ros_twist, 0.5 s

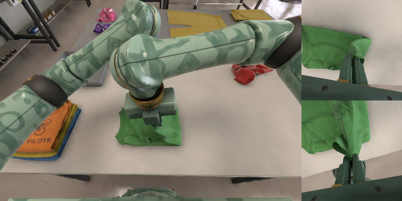R 330 -18 173, 0 -17 -98, 0 -98 17, 6. L 473 -15 175, -1 -18 -98, 1 -98 18, 4. Base. Head 0 54. Camera 159 0 516, 59 0 -81, 0 -100 0

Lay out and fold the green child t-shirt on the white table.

right_twist: {linear: {x: -0.002, y: 0.051, z: -0.026}, angular: {x: -0.08, y: -0.01, z: 0.00}}
right_gripper: {position: 0.008}
left_twist: {linear: {x: -0.002, y: 0.050, z: -0.026}, angular: {x: -0.13, y: 0.00, z: 0.00}}
left_gripper: {position: 0.002}
cmd_vel: {linear: {x: 0.000, y: -0.001}, angular: {z: 0.000}}
head: {pan: 0.00, tilt: 0.00}
